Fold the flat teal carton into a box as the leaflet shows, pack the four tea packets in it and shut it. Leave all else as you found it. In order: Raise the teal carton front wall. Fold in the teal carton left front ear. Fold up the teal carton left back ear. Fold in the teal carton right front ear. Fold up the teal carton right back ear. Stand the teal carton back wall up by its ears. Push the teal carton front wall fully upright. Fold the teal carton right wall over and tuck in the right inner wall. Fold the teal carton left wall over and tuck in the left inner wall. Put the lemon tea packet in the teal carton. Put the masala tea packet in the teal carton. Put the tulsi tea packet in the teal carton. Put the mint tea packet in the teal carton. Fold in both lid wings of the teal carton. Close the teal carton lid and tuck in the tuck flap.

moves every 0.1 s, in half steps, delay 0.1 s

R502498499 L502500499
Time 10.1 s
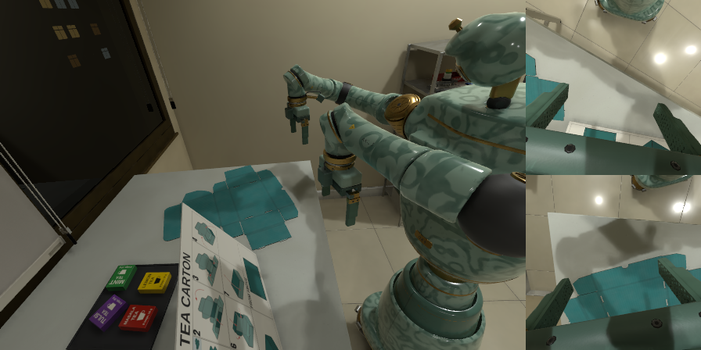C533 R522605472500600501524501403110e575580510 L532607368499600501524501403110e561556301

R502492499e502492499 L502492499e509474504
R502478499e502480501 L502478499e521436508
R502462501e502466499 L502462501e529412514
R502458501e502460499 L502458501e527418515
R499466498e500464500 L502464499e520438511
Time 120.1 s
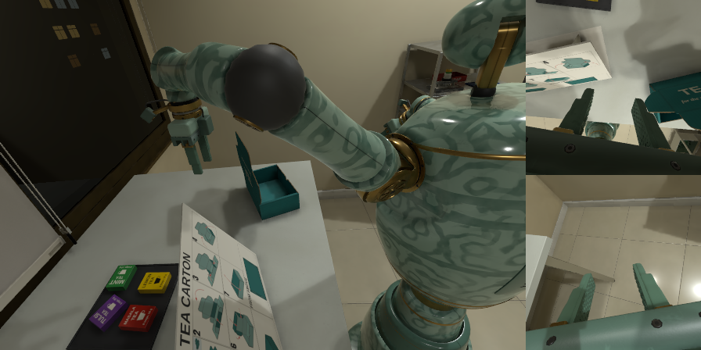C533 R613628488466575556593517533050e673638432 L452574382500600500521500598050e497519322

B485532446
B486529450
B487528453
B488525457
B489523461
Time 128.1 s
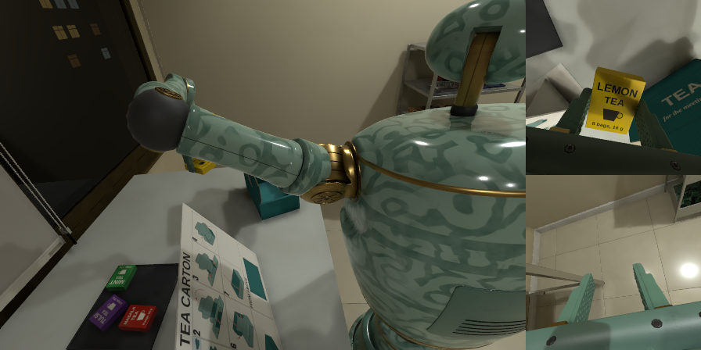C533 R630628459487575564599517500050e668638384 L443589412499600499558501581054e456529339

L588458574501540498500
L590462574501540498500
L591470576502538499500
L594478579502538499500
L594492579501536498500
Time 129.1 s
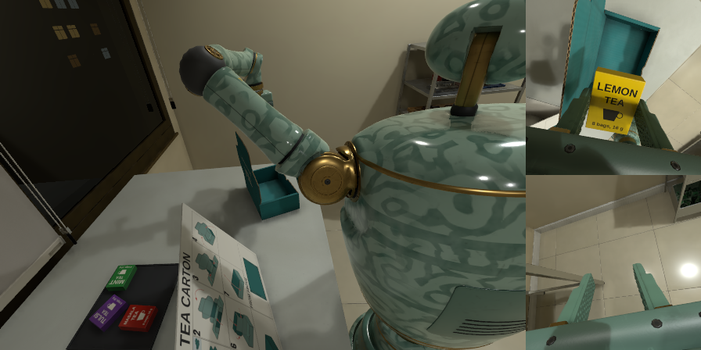C533 R630628459487575564599517500050e668638384 L487587450499600499595501532054e467521380

L510610543
L502614535
L495618526
L490620522502500499500
L486620517
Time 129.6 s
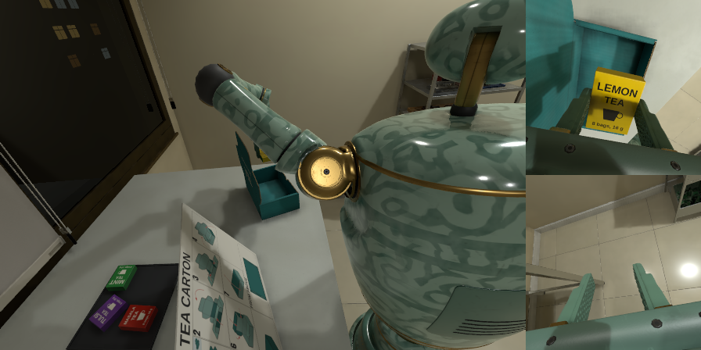C533 R630628459487575564599517500050e668638384 L489617460500600499596501529054e468531396

L486612510
L491572505502500499500
L494526502
hold
hold
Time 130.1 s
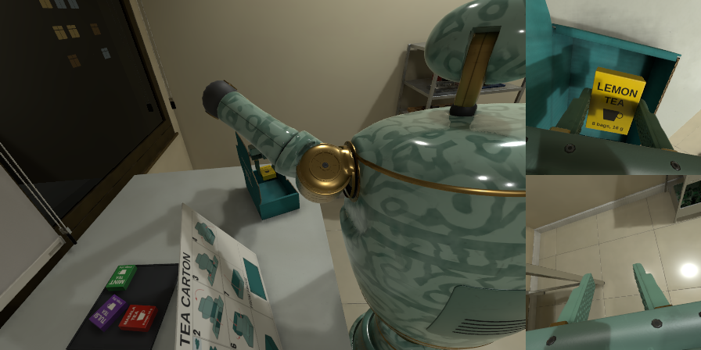C533 R630628459487575564599517500050e668638384 L487636462500600500596500529054e468542404

hold
hold
L501532498e496522509
L503562497
L501578498
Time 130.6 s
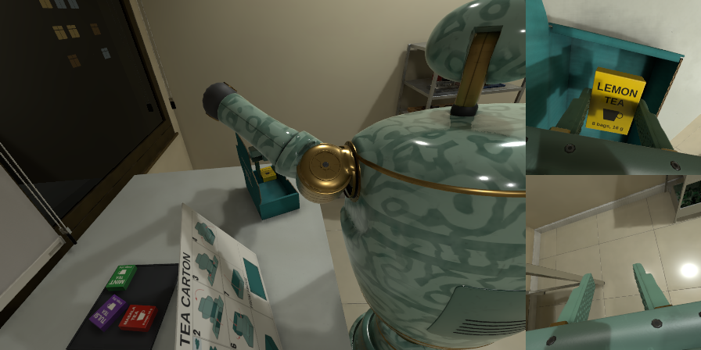C533 R630628459487575564599517500050e668638384 L487640462500600500596500529054e467543405

L500572500
L499558498
L501538498
L500518500
L500504500
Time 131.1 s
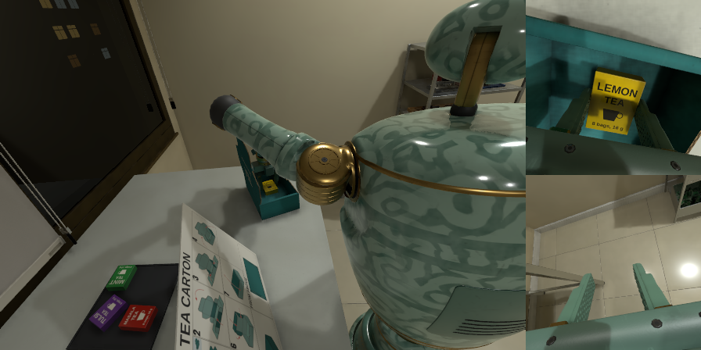C533 R630628459487575564599517500050e668638384 L487654462500600500596500529054e469552410

hold
hold
hold
hold
L500498500500500500523
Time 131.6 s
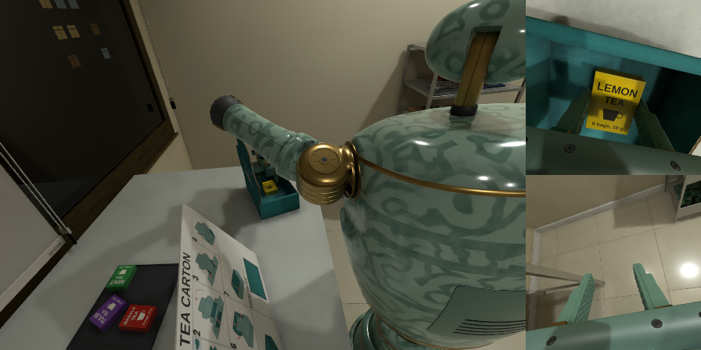C533 R630628459487575564599517500050e668638384 L487655462500600500596500529054e469553410

hold
hold
hold
L499472498
L499420498
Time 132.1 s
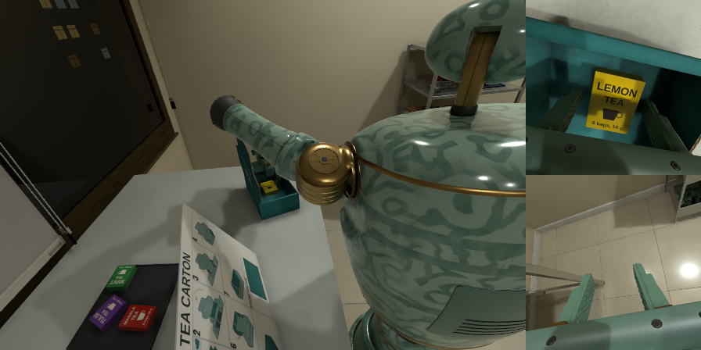C533 R630628459487575564599517500050e668638384 L487655462500600500596500529077e469553410

L504380499
L509368495e492436457
L512370492
L517372487
L519372478
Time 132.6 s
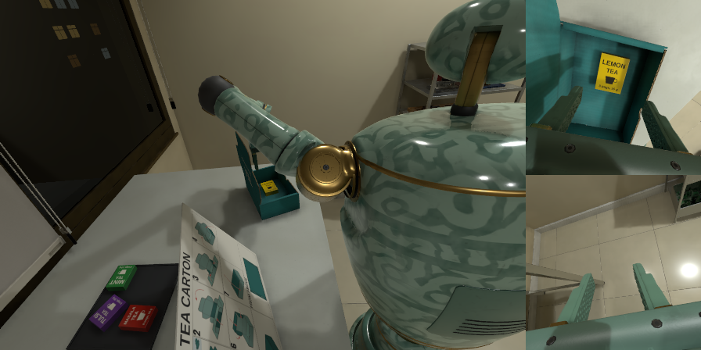C533 R630628459487575564599517500050e668638383 L489624461500600501596500529077e467538401

L516372470
L508374464
L498376457
L478386446498494499500
L456400436498488501500e482476418
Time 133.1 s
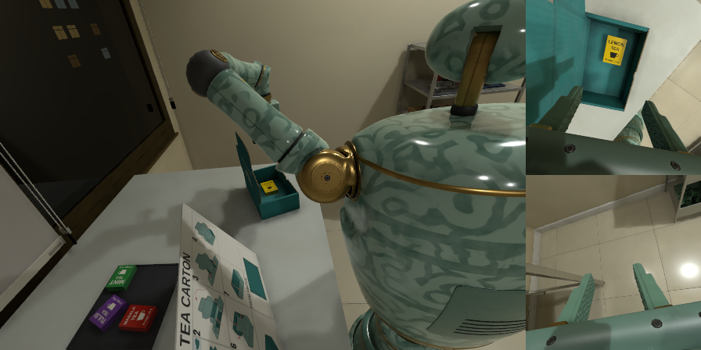C533 R630628459487575564599517500050e668638383 L491592452500600501596500529077e468523387

L431424428498482501500
L413450423498478501500
L400476421498474501500
L396496420498470501500
L396512420498468501500
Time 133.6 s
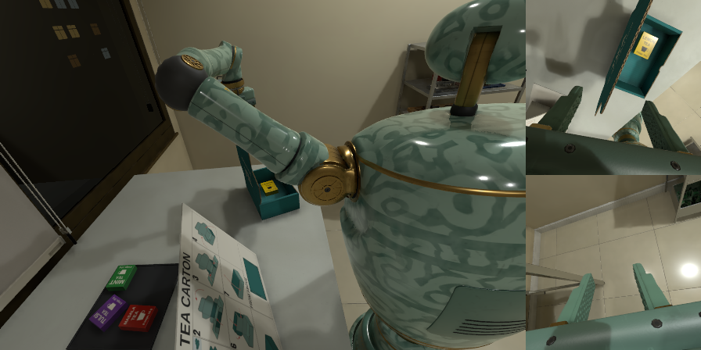C533 R630628459487575564599517500050e668638383 L470578433500600501589499546077e461522364

L397522419498466501500
L399528419499464502500
L401532416499464502500
L405536415499464502500
L408540412496462501500
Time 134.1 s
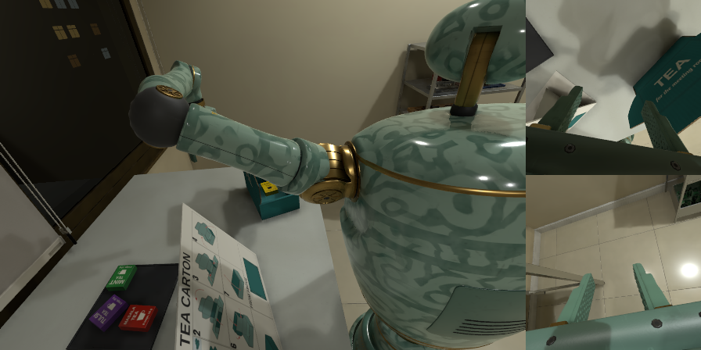C533 R630628459487575564599517500050e668638383 L444585413501600501570499571077e455529343

L412544411496462501500
L415548408499462502500
L418550405499464502500
L423550401499464502500
L429554400498466501500
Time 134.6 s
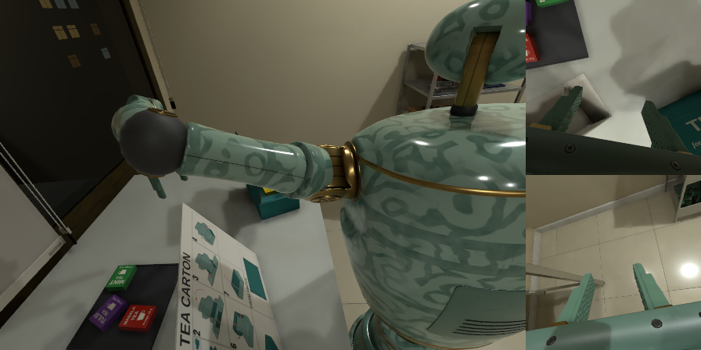C533 R630628459487575564599517500050e668638384 L422597390501600500544499590077e457533328

L433556399498468501500
L439558397499472502500e505528461
L447562395499474502500
L453566395499480502500
L459568393499484502500
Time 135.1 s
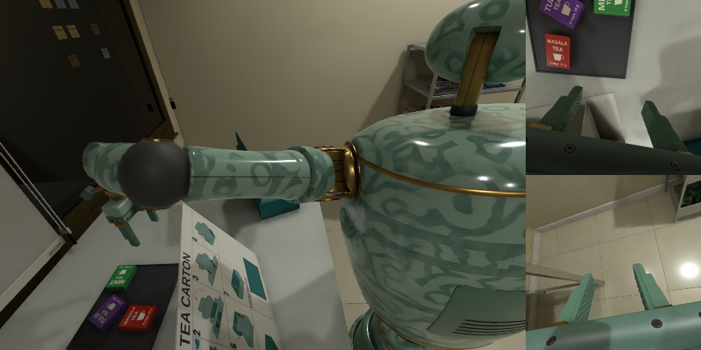C533 R630628459487575564599517500050e668638384 L406613365501600500519499598077e458540318

L467574395
L476580397498496501500
L483588405e501554468
L489600418e499560473
L496584445
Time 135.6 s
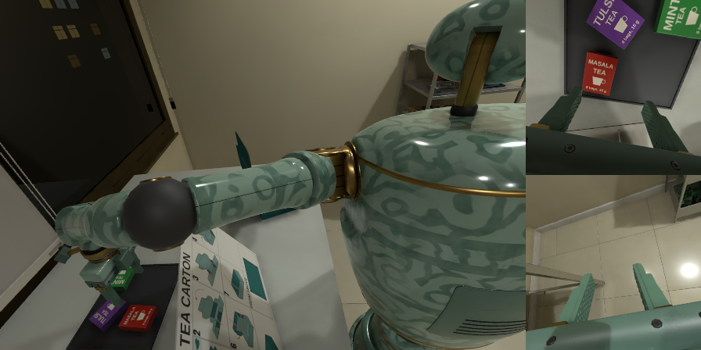C533 R630628459487575564599517500050e668638384 L399634340501600500514500599077e459550310

L499542473
hold
hold
L502500499
hold
